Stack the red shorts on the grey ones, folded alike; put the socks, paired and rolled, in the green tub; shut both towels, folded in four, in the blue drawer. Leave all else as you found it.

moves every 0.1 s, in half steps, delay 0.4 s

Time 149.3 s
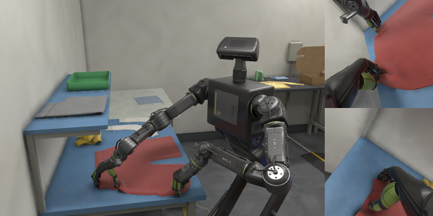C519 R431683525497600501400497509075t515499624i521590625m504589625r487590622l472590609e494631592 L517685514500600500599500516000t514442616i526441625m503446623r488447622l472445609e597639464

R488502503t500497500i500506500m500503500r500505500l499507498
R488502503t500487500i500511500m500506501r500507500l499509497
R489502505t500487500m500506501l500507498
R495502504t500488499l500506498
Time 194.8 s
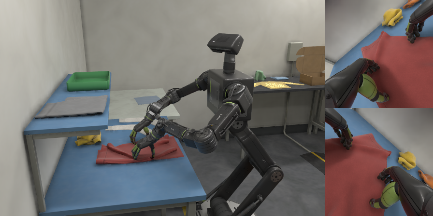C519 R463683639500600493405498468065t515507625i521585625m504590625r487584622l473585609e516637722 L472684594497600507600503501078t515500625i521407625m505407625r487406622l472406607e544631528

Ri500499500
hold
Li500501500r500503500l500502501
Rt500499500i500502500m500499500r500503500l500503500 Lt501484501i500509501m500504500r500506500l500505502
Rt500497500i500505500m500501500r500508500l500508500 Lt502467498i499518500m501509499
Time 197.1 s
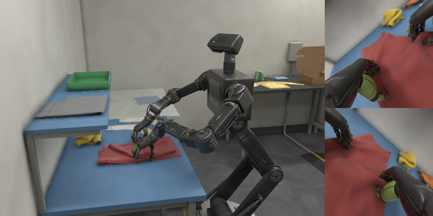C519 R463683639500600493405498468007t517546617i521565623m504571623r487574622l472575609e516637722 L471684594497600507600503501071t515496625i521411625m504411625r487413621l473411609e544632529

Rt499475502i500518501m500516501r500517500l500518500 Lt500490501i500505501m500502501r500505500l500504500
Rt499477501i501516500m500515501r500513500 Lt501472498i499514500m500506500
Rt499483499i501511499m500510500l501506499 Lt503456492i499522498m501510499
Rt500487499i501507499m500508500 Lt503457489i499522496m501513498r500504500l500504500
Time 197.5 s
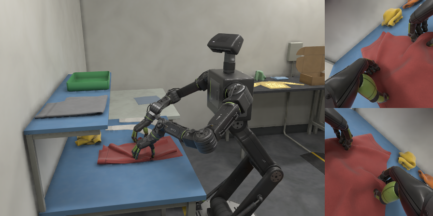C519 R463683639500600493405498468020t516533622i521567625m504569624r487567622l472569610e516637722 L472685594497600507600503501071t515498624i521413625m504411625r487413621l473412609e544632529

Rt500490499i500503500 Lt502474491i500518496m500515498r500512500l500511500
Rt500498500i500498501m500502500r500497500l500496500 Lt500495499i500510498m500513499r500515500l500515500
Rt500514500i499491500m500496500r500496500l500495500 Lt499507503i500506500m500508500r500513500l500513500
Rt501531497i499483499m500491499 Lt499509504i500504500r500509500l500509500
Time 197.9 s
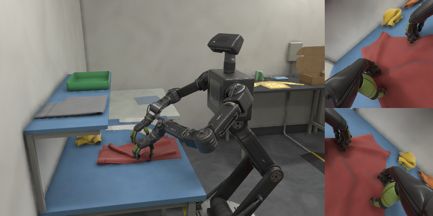C519 R463683639500600493405498468062t515509625i521587625m504585625r487585622l472587610e516637722 L472685594497600507600503501039t516476624i521426625m504416625r487418621l473416609e544632529

Rt503545491i499476498m500487499 Lt499509503i500501500m500500501r500503500l500502500
Rt503541488i500478496m500486498r500495500l500496500 Lt499514503i500492501m500494501r500494501l499493501
Rt502523493i500484497m500487499r500489500l500490500 Lt499521503i500483502m500488502r500485500l500487500
Rt500502501i500492499m500490500r500486500l500487500 Lt499522502i500481501m500486501r500484500l500484500
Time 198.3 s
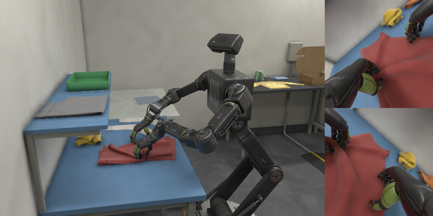C519 R463683639500600493405498468068t515505624i521587625m504588625r487583622l473584610e516637722 L471685594497600507600503501011t517459620i521436624m504431624r487431621l473430609e544632529

Rt498492505i500496501m500494501r500488499l500489500 L503502500t499520501i501484500m500488501r500485499l501488499
Rt498490505i500498501m500496501r500491499l500492500 Lt499516500m500491500r500493500
Rt498491504m500497501r500494500l500494500 Lt499512500i500498500r500498500
Rt499493502r500496500l500495500 Lt500509499m499496500
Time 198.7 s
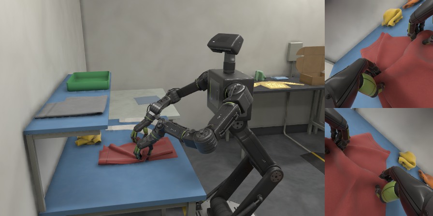C519 R463683639500600493405498468008t518547616i521566623m504573623r487578622l473579610e516637722 L471685594497600507600503501029t516473623i521431625m504427625r487429622l472426610e544632529

Rt499494501i500501500m500499500r500499500l500499500 Lt500493500i500503500m500501500r500506500l500504500
Rt499489502i500508501m500505501r500507500l500507500 Lt501474497i500510499m500506499r500505500
Rt499482502i500514501m500511501r500515500l499515500 Lt503458492i500518498m500511499
Rt500481502i500515501m500513501r500513500l500516500 Lt504453485i499522496m500512498
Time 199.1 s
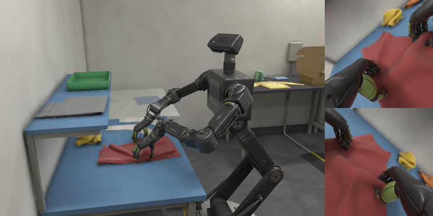C519 R463683639500600493405497468013t516537622i521564624m504567624r487564621l472567610e516637722 L472684594497600507600503501061t515492624i521415625m504415625r487415622l473415609e544632529

Rt500483500i500513500m500512500r500512500l500511499 Lt503471490i499517497m500512499r500506500l500506500
Rt500487500i500509500m500509500l501505499 Lt500492498i500509498m500510499r500510500l500510500
Rt499490499i500506499m500507500 Lt499505504i500506500m500506501r500510500l500510500
Ri500504500 Lt499508504i500503500r500508500l500508500
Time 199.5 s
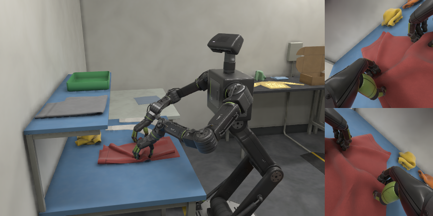C519 R463683639500600493405497468027t515527624i521570625m504570625r487569622l472571610e516637722 L472685594497600507600503501036t516473622i521425625m504420624r487420622l473419609e544632529

Rt500508500i500498500m500500501r500496500l500496500 Lt499509504i500501500m500502500r500504500l500503500
Rt501526497i500488500m500494500 Lt499514504i500496501m500498501r500497500l500497500
Rt503542490i500479498m500489499 Lt499521504i500490501m500493501r500491500l500491500
Rt504544484i500476495m500487497r500498500 Lt499521503i500489501m500492501r500490500l500490500
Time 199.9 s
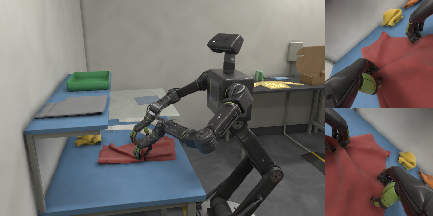C519 R463683639500600493405498468056t515511624i521583625m504582625r487581622l473582609e516637722 L471685594497600507600503501008t517455618i521433624m504429624r487429622l473428609e544632529

Rt503526490i500483496m500488498r500494500l500494500 Lt499519501i500490500m500492500r500491500l500493500
Rt500506499i500492498m500492499r500491500l500491500 Lt499515500i500495500m500494500r500496500
Rt499495504i500496500m500496501r500491500l500491500 Lt499512500i500499500m500495500r500499500
Rt498491505i500498500r500493500l500494500 Lm500497501
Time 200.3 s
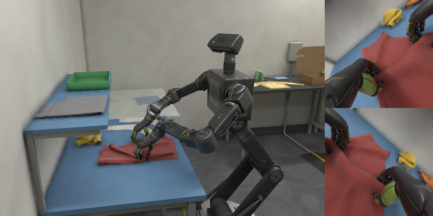C519 R463683639500600493405498468029t516531622i521574625m504578624r487577622l473579609e516637722 L472685594496600507600503501024t516469623i521431625m504429625r487429622l473427609e544632529

Rt498490505i500500501m500499501r500497500l500498500 Lt500492500i500503500m500501500r500505500l500504500
Rt498485505i500504501m500503501r500503500l500503500 Lt502472495i500511498m500506499
Rt499480504i500509501m500506501r500508500l500508500 Lt504457488i500519496m500511498
Rt499480503i500510501m500507501r500509500l500509500 Lt505457484i500521495m500512498r500503500l500502500
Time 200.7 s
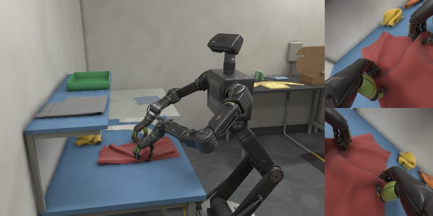C519 R463683639500600493405498468004t518547617i521565624m504568623r487569622l472571609e516637722 L472685594497600507600503501049t515486624i521421625m504421625r487421622l473420609e544632529

Rt499483501i500509501m500507501 Lt502477491i500513497m500510498r500506500l500505500
Rt499487501i500506501m500505501 Lt500494499i499509499m500507500r500507500l500507500
Rt500489500i500504500m500504501 Lt499502502i499506499m500505500r500507500l500507500
Rt500492500 Lt499506503i500504500m500503500r500506500l500506500
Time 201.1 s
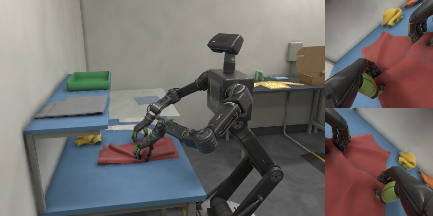C519 R463683639500600493405498468021t515533623i521568625m504569624r487570622l472572609e516637722 L472685594497600507600503501021t516465621i521432624m504426624r487426622l473424609e544632529

Rt500506499i500497499m500500501r500495500l500494500 Lt499506503i500502500m500502500r500503500l500503500
Rt501524496i499488498m500495499 Lt499510503i500498501m500499501r500498500l500498500
Rt503539489i499480496m500491498 Lt499516503i500494501m500496501r500493500l500493500
Rt505542483i499478494m500489497 Lt499517503i500493501m500495501r500493500l500492500
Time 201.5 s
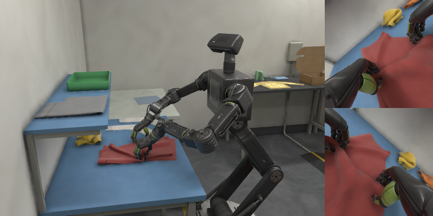C519 R463683639500600493405498468043t515517624i521576626m504575625r487575622l472578609e516637722 L471685594496600507600504501008t517456619i521434624m504432624r487432622l473430609e544632529

Rt503525489i500486496m500491498r500496500l500497500 Lt500515502i500493501m500495501r500493500
Rt501507498i500492498m500494499r500494500l500495500 Lt500512501i500494500m500496501
Rt500499502i500495500m500497501r500494500l500494500 L503502500t500510501i500497500
Rt499494504i500497501m500499501r500495500l500495500 Lt500508501i501500500r500500499
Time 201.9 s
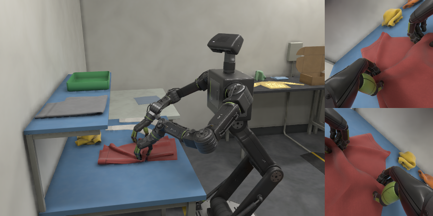C519 R463683639500600493405498468019t516535621i520566624m504571624r487571622l472572609e516637722 L472685594496600507600503501019t515466623i521434625m504432625r487432622l472430609e544632529

Rt499493504i500498501r500498500l500498500 Lt500494500i500503500m500501500r500506500l500505500
Rt499489504i500502501m500502501r500502500l500502500 Lt502476495i500511498m500506499
Rt499484504i500507501m500504502r500506500l500506500 Lt503461486i499519495m501510497
Rt499484503i500508501m500505501r500507500l500507500 Lt504461483i499520494m501512496r500504500l500503500
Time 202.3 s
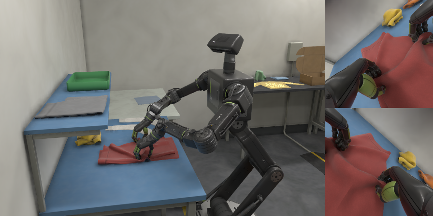C519 R463683639500600493405498468002t517546618i521563624m504565623r487566622l472568609e516637722 L472684594497600507600503501037t515479624i521426625m504427625r487426622l472425609e544632529

Rt499486502i501508501m500505501 Lt502480492i499512497m500509498r500504500l500504500
Rt499489501i501506500m500505501 Lt501493498i500508498m500505499r500504500l500505500
Rt499491501i501505500 Lt500500501i500505500m500503501r500504500l500505500
Rt499492501i500504500m500503501 Lt500502502i500504500r500504500l500504500
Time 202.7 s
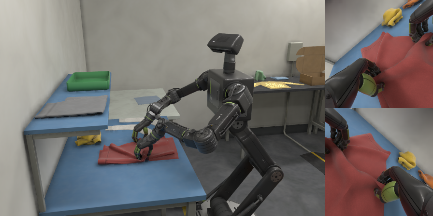C519 R463683639500600493405498468014t516536623i521563625m504566624r487566622l472568609e516637722 L472685594497600507600503501013t516462621i521436624m504432624r487432622l472430609e544632529

Rt500505499i500498500m501500500r500494500l501494500 Lt500502501i500503500l500502500
Rt502522494i499488498m500495499 Lt499506502i501500500m499500500r500499500l500498500
Rt504537486i499480495m500491497 Lt499511502i500497500m500498500r500495500l500495500
Rt505539482i499478493m500489497 Lt499512503i500496501m500497501r500494500l500494500
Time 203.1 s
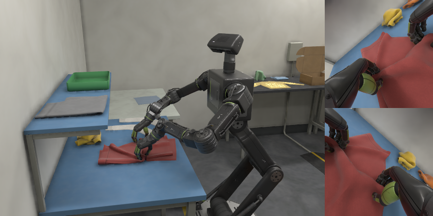C519 R463683639500600493405498468031t515524624i521571625m504569625r487571622l472573609e516637722 L472685594497600507600503501007t516458620i521436624m504435624r487436622l472435609e544632529

Rt503523490i500487496r500498500l500498500 Lt499511502i500496501m500497501
Rt501510496i500491497m500495499r500497500l500497500 Lt500509501i500496501m500497501
Rt500505499i499492498m500497500r500496500l500496500 Lt500498500i500501500m500500501r500506500l500506500
Rt499500501i499494499r500496500l500496500 Lt501490498i500505499m500502500
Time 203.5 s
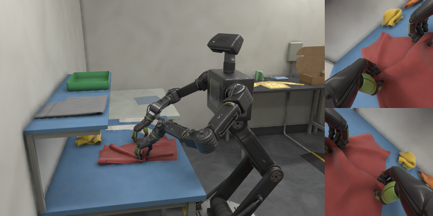C519 R463683639500600493405498468008t516541620i521562624m504566624r487565622l473567609e516637722 L471685594497600507600503501014t515464623i521436625m504435624r487436622l472434609e544632529

Rt499497502i499496499m500498500 Lt502480495i500510497m500505499
Rt499495503i500497500m500499501r500497500l500498500 Lt503473490i499514495m500507497
Rt499497502l500498500 Lt504467483i499518493m500510496
Rm500499500 Lt504472485r500501500l500501500
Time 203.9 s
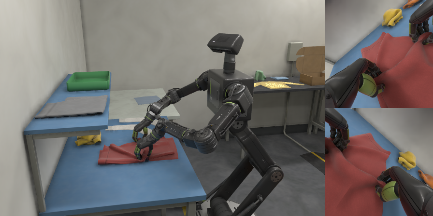C519 R463683639500600493405498468001t517547619i521562624m504563624r487562622l473564609e516637722 L472685594497600507600503501024t515472624i521432626m504433625r487433622l472431610e544632529

Rt501509497i500492498m500496499r500499500l500498500 Lt505470483i499519493m500509497
Rt502520491i500486495m500493498r500499500 Lt505469482i499520493m501510497r500502500l500502500
Rt504529483i499481492m501489496
Rt504531481i499480491m501489495r500498500l500499500 L503500500t505468481i500522491m501511496r500503500l500502500
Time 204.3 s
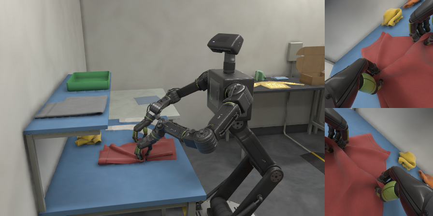C519 R463683639500600493405498468004t516542622i521561625m504562625r487558622l473560609e516637722 L472685594497600507600503501006t516458621i521438624m504437624r487438622l472437609e544632529

Ri498479490m501489495l500499500 Li500522491m500511496r500503500l500502500
Rt504530482 Lt505467481
Ri499478491r500499500l500499500 Lr500503499
Rt507530482l500499500 Lt504467480i497522491m501512496
Ri504477491m501489496r500499500 Ll500501500
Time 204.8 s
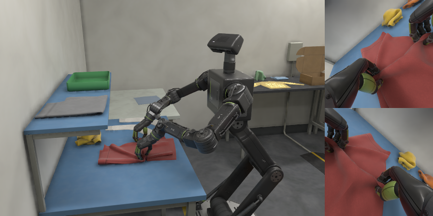C519 R463683639500600493405498468000t516545621i521560625m504559624r487557622l473559609e516637722 L472685594496600507600503501005t516458622i521438625m504438624r487440622l472439609e544632529

Rl500499500
Rt507530481i503476490r500499500 Lt504466480r500503500
Rm500488495l500499500 Li495522491m500512495
Rt506531481r500499500 Ll501501500
Rl500499500 Li496523490
Li498524490m501513495r501503499
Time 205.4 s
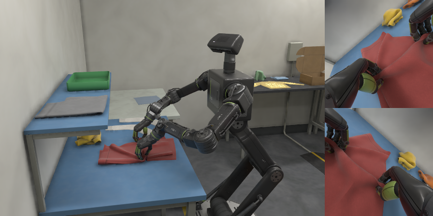C519 R463683638500600493405497468000t514546621i517560625m504559625r487555622l472557609e516637722 L472685594496600507600504501004t517458622i525439625m504438625r487441622l472441609e544632529

Ri499476489m501488495r500499500
Lt503465479i492521491
Lr500503499l500501500
hold
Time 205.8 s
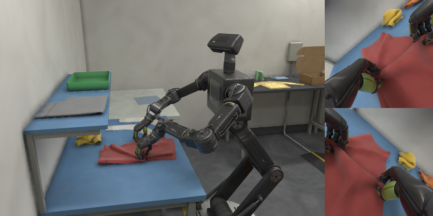C519 R463683639500600493405497468000t516546621i521560625m504558625r487554622l472556609e516637722 L472685594496600507600504501004t517458622i523438625m504439625r487442623l473442609e544632529

Rl500499500 Li492521491
R502494501 L503492500
R503474502 L503470500
R503454502499502502500 L501450498t505465479i497524490
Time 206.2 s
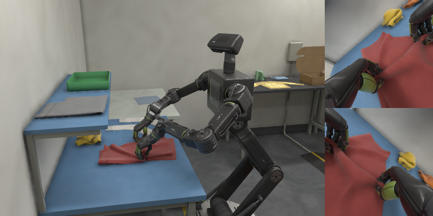C519 R463683639500600493405497468000t516546621i521560625m504558625r487554622l472556609e516637722 L472684594496600507600504501004t518459622i529441625m505439625r488442622l473442609e544632529

R504444501i498475489 L501440498
R504442501499502502500t505531481r500499500 L503442500499500502500i498525489e490472493
R502444501499502504500 L501442498499498504500m501513495e490470493
R502446501499504504500m501489495 L504444498499498504500
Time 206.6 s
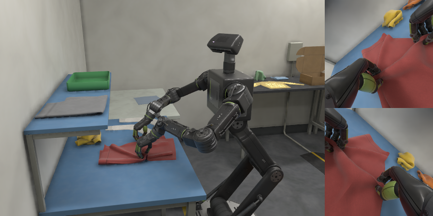C519 R463679639500600493405498468000t516547621i521560625m504557625r487553622l472555609e516636723 L472681594497600507600503501004t516458622i522438625m504439625r487443622l473443609e544631528

R503444502499504504500t504531480l500499500 L504444498499498504500m500514494l500501500
R505444504499502504500m501488494 L503444500499498504500r500503499
R503444502498502506500e490476503 L503442500501498506500
R503444502498502506500e490474503 L504444501501500506500t505464478
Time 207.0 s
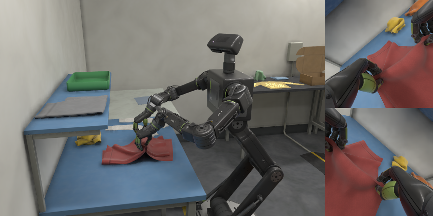C519 R464668639497600492405495470000t517547621i522560626m504557625r487553622l472555609e514632724 L472669593495600507600505502004t516458622i525439626m505439625r487443622l473443609e542625526

R505444504499502504500 L506444499499500504500
R505444504499502504500 L504444498499498504500
R504446501498502506500 L503444500500498507500
R504444501498502506500 L504444501500498507500
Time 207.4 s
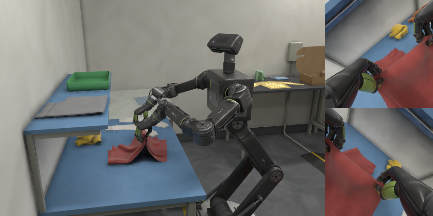C519 R464657640494599491404491472000t517547621i522560626m504557625r487553622l472554609e512628724 L472658593491599507600508503003t517458622i525439626m503439625r487444622l473444609e541621525

R506444502498502506500 L504444501500498507500
R504444501497502508500 L504444501500500507500
R504446501497502508500 L504444501499500509500
R504444501497500510500 L506444499500500510500e497474498
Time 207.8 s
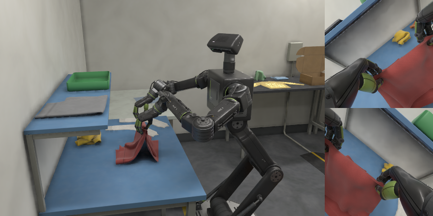C519 R464644640489599490404487474000t517547621i522560626m504557625r487553622l472554609e510623724 L472645593486599507599513504003t517458622i525439626m503439625r487444622l473444609e540616525

R506444502497500510500e492474501 L506444502500500510500e500474497
R506444502497500508500 L506444502500500510500e497476498
R504444501497500508500 L504444501500498510500
R504446501497500510500 L506446499501498508500
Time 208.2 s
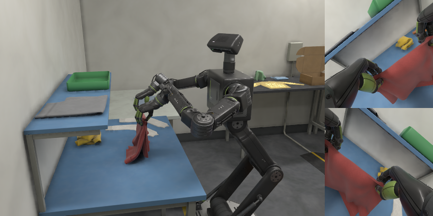C519 R465633640483598488405481475000t517547621i522560626m504557625r487553622l472554609e509619724 L472633593480598506598519505003t517457622i525439626m503439626r487444622l473444609e539612524

R506444502497502510500 L506444502500500510500
R506444502496500509500 L507444500500500510500
R506444502497500508500r500499500 L507444500500500510500
R506444502499500509500 L507444500500500510500
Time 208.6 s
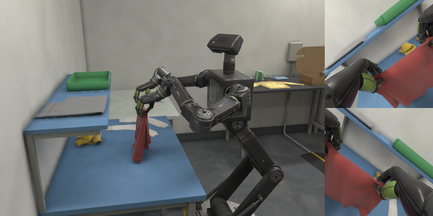C519 R465621640476596486407474476000t517547621i522560626m504557625r487553622l472554609e507614723 L472621593473596506596527506003t517457622i525439626m503439626r487444622l473444609e539606524

R506444499497500510500 L506444502500500510500
R504456501497500508500e497478498 L504454501500500507500
R504476501i497474488e499484502 L503476500
hold
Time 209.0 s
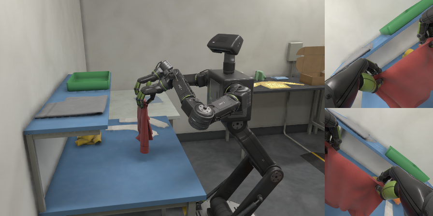C519 R466609640470594484409467477000t517547621i522560626m504557625r487552622l472554609e506609723 L473610593466594507594533506003t517457622i525439626m503439626r487444622l473444609e538602524

hold
R502498501t504531480
hold
hold
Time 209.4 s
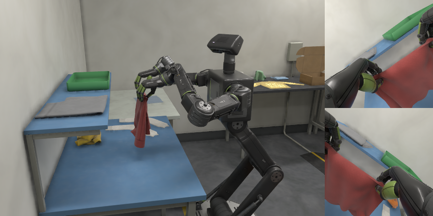C519 R466602640466592483410463477000t517547621i523560626m504557625r487552622l472554609e505604722 L473602593463593507593537506003t517457622i525439626m503439626r487444622l473444609e537598525

hold
hold
hold
hold
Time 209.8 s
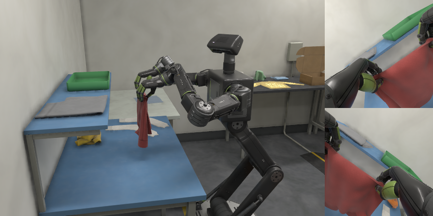C519 R466602640466592483410463477000t517547621i523560626m505557625r487552622l472554609e505604722 L473603593463593507593537506003t517457622i525439626m503439626r487444622l473444609e537598525

hold
hold
hold
hold
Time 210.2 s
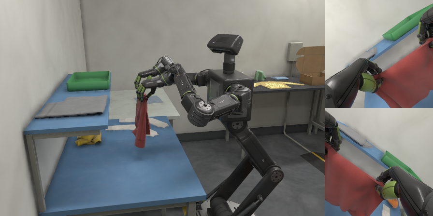C519 R466602640466592483410463477000t517547621i523560626m505557625r487552622l472554609e505604722 L473603593463593507593537506003t517457622i525439626m503439626r487444622l473444609e537598525

hold
hold
hold
hold
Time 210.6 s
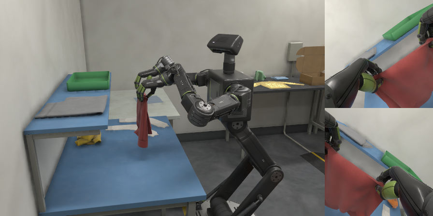C519 R466602640466592483410463477000t517547621i523560626m505557625r487552622l472554609e505604722 L473603593463593507593537506003t517457622i525439626m503439626r487444622l473444609e537598525

hold
hold
hold
hold
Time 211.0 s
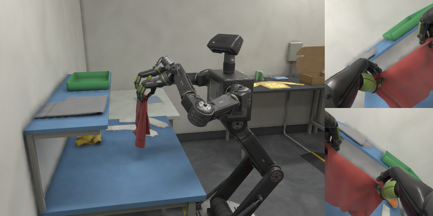C519 R466602640466592483410463477000t517547621i523560626m505557625r487552622l472554609e505604722 L473603593463593507593537506003t517457622i525439626m503439626r487444622l473444609e537598525

hold
hold
hold
hold
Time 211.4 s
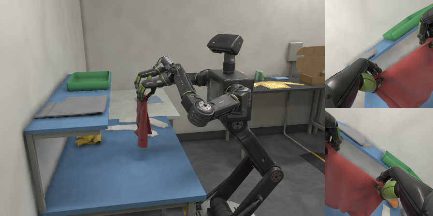C519 R466602640466592483410463477000t517547621i523560626m505557625r487552622l472554609e505604722 L473603593463593507593537506003t517457622i525439626m503439626r487444622l473444609e537598525

hold
hold
hold
hold
